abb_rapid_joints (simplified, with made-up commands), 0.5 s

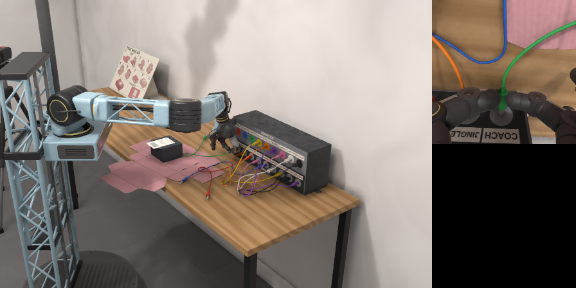R joints 28 85 77 108 -100 65 -44, 702 288 48, 21 18 -96, -61 80 1, 5, tips 0 -17 159, 30 94 176, 0 12 160, -30 94 176. Torso joints 547. Base. Camera 612 -1929 1112, 1 91 -42, 100 -1 0
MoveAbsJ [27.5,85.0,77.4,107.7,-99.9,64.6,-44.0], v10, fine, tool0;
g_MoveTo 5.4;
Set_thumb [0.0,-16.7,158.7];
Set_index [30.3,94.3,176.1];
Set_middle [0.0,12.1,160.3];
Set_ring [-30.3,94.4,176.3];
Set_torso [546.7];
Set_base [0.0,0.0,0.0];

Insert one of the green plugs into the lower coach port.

MoveAbsJ [26.6,85.0,77.3,106.1,-99.5,64.4,-44.7], v30, fine, tool0;
g_MoveTo 0.0;
Set_thumb [0.0,-2.1,149.7];
Set_index [30.3,96.3,175.6];
Set_middle [0.0,-8.4,147.6];
Set_ring [-30.3,96.4,175.8];
